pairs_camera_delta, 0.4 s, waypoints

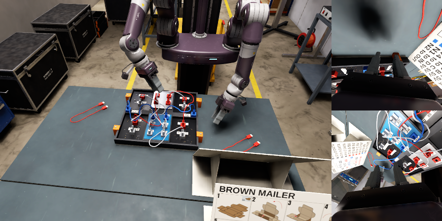R -36 -98 920, 47 73 49, -54 -20 82, 37. L 253 44 1049, -40 81 43, -1 47 -88, 37. Base. Camera 837, 0 -72 -69

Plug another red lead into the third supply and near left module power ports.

R: position x=+25 y=+4 z=-13 rotation rx=-4.3 ry=-7.2 rz=-4.4 | L: position x=+6 y=+7 z=-2 rotation rx=-0.9 ry=+2.0 rz=-3.1 | base forward=+0 left=+0 turn_left=+0.0
